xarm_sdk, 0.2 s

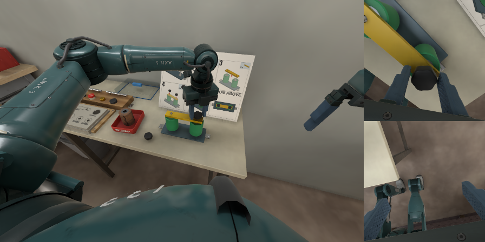R 373 -267 248, -1 0 -100, 0 -100 0, 110. L 472 61 122, 0 -1 -100, 53 -85 0, 41. Base. Head 16 46. Camera 107 22 461, 67 19 -72, 27 -96 0
right.set_servo_cartesian([373.4, -266.5, 247.6, 179.9, 0.4, 0.0])
right.set_gripper_position(850)
left.set_servo_cartesian([471.5, 61.4, 121.6, 179.7, 0.2, 32.2])
left.set_gripper_position(317)
base.move(0.0, 0.0, 0.0)
head.move(15.9, 46.1)

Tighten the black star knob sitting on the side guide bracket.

right.set_servo_cartesian([373.3, -266.3, 247.6, 179.9, 0.4, 0.0])
left.set_servo_cartesian([471.2, 62.0, 121.4, 179.7, 0.1, 59.0])
base.move(-0.2, 0.1, 0.0)
head.move(15.8, 46.0)
